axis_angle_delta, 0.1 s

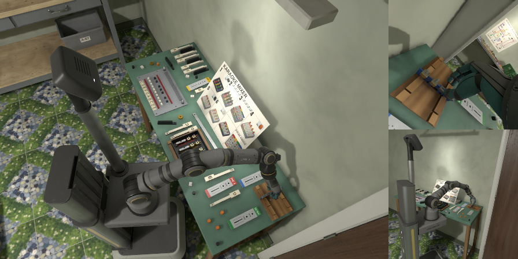R 641 1 71, 0 0 -100, 38 -92 0, 16, tips 12 25 105, 20 54 105, 5 54 105. Base. Camera 260 -355 1247, 4 51 -86, 100 -5 1

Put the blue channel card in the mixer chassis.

position: 0.0 0.0 -2.3; gripper: 1.7; thumb: 0.0 0.0 0.0; index: 0.0 0.0 0.0
base: 0.0 0.0 0.0
